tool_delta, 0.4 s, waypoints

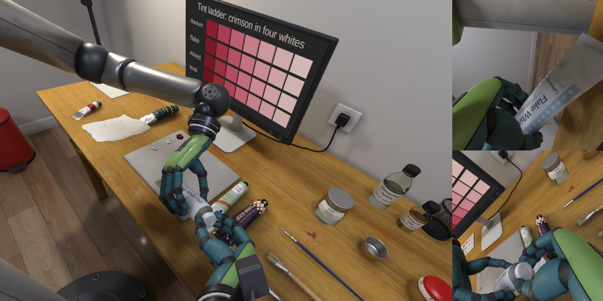R 20 356 189, -49 30 82, 84 39 37, 20, tips 15 27 125, 24 62 126, 6 62 125, -10 43 56, -22 42 51. L -21 382 243, 35 72 -60, 85 3 53, 39, tips 16 -20 124, 21 -75 125, 4 -74 125, -12 -72 122, -28 -71 109. Camera 520, 9 68 73, 99 -13 0

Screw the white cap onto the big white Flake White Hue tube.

R500501501494496585485t502517496i498490497m500494498r500500501l500500500 L500500500500500500485t498478494i499512498m500507498r501503499l500500500
